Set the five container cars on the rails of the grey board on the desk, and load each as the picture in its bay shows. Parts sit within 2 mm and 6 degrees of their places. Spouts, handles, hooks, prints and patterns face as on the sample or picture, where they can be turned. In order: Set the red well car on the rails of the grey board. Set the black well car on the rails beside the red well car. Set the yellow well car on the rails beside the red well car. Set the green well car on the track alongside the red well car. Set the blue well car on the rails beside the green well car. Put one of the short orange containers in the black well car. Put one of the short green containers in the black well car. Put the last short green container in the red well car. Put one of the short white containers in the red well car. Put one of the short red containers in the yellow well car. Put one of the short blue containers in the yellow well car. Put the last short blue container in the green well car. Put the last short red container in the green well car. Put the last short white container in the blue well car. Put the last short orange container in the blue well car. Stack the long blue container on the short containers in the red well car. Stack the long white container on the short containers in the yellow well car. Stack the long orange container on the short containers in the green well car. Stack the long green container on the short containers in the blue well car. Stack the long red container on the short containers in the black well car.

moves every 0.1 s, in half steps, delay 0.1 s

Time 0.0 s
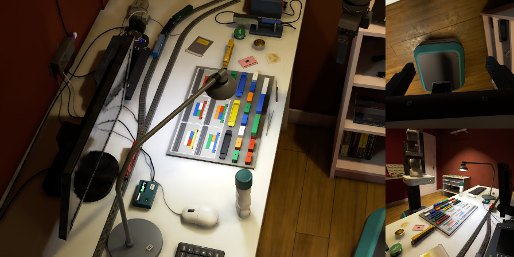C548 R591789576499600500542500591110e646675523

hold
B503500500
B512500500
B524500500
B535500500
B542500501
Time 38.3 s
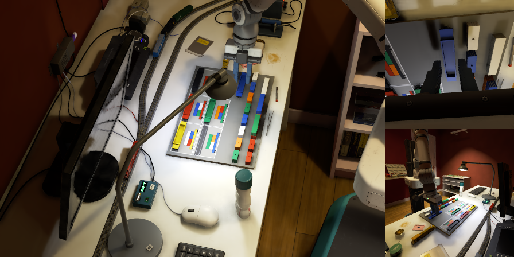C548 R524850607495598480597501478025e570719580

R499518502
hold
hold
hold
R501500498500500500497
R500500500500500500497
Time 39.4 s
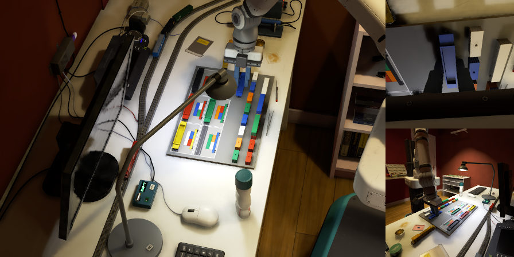C548 R524852607495598480597501477019e569721580

R500498500500500500497
R500496500500500500497
R499492497500500500497
R492486485500500500497
R481480468500500500497
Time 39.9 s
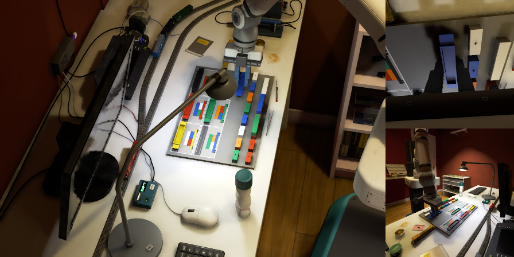C548 R523851606494598480597501477018e569720579

R469476447500500500497
R457474427500500500497
R452476412500500500497
R447482406500500500497
R445490406500500500497
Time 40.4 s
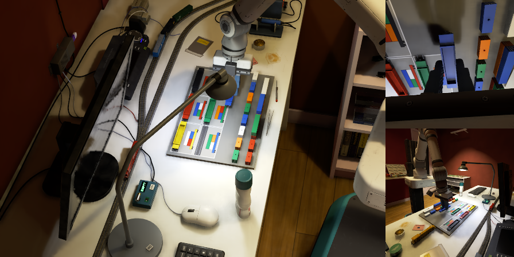C548 R514845590495598480597501477018e565716570

R443496405500500500497
R443498405500500500497
R445498406499500502497
R450502411497500501497
R455508420498500499497
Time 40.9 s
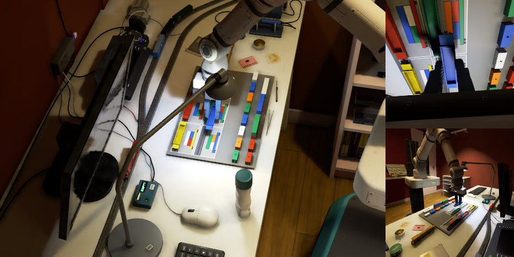C548 R498845563494598480597501477018e556715552

R462516437500500500497
R474522458500498500497
R486522478499500502497
R494520492
R500512500500500500497
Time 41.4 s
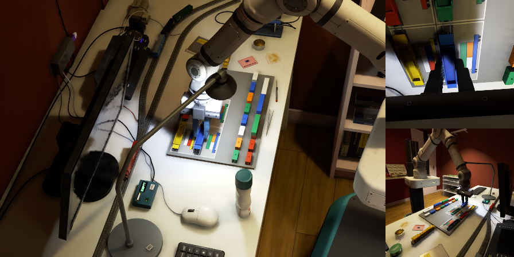C548 R492850553494598480597501477018e551719547

R502504501500500500497
hold
R500500500500500500497
R500500500500500500497
R500500500500500500497
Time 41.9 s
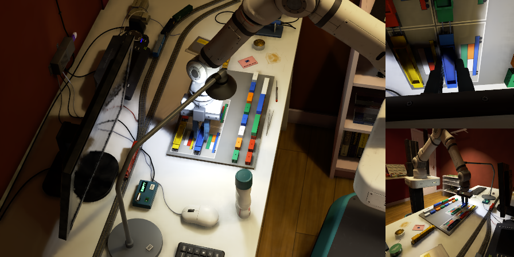C548 R492851553495598480597501477018e551720547

R502498501500500500497
R500498500500500500497
R500500500500500500497
R500502500500500500497
R500506500500500500497
R500508500500500500497
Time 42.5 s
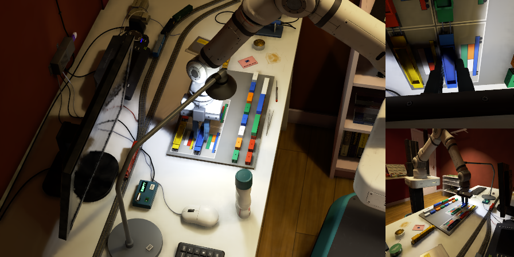C548 R492851553495598480597501477018e550721547

R500506500500500500497
R503504499500500500497
R504502499
hold
R500500500
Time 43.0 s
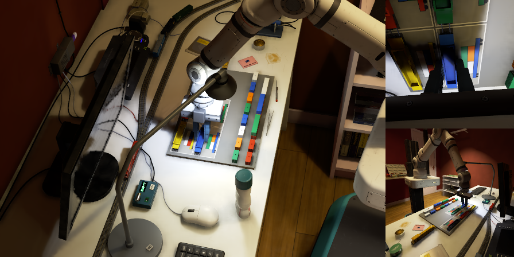C548 R492852553494598480597501478018e550721547

R500500500500500500510
R500500500500500500507
hold
hold
R500494500
R500484500
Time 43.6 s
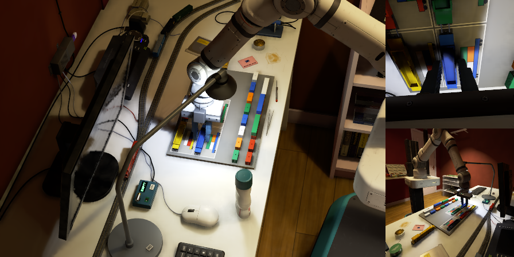C548 R492852553495598480597501478025e550721547

R503468503
R511456510502500501500
R525454525504500499497
R541462541507500498500
R554476558508500496500
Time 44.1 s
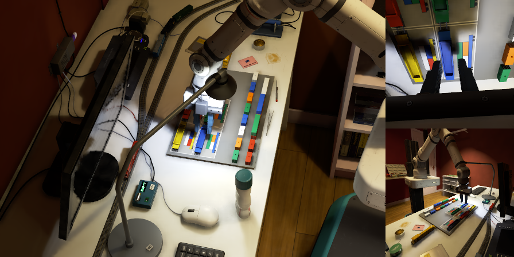C548 R496843556494598482597501477025e556713548

R564490568509500497497
R570500574511500497500
R572506575511500497500
R572510575512500496500
R572516575512500496500
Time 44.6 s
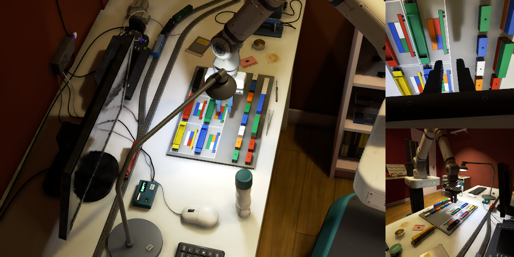C548 R513842575497599490597501477020e564708557

R567520571512500496500
R561522565511500497500
R547520549509500499500
R532514532505500497500
R518508516
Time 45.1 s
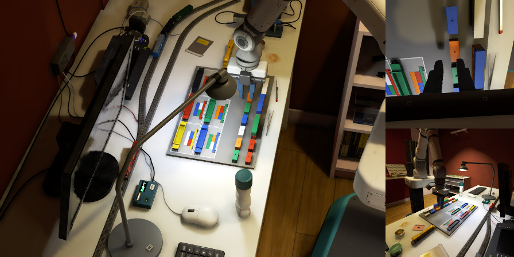C548 R528847591499600499597501478020e569708565

R508504507
hold
hold
hold
hold
R498508499
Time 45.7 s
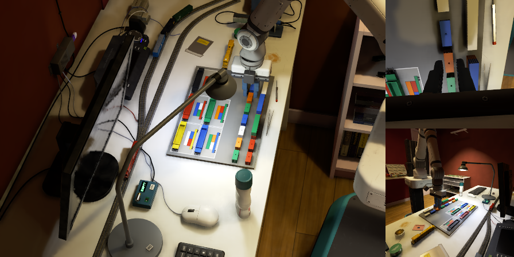C548 R530848592500600500597500478020e569709565

R497514501
R499516502
R500512500
hold
hold
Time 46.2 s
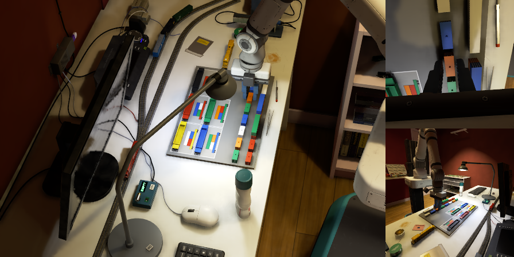C548 R529851592500600500597500478020e567711566

hold
R502498501502500501497
R502500501502500501497
R500500500500500500500
R500500500500500500497
hold
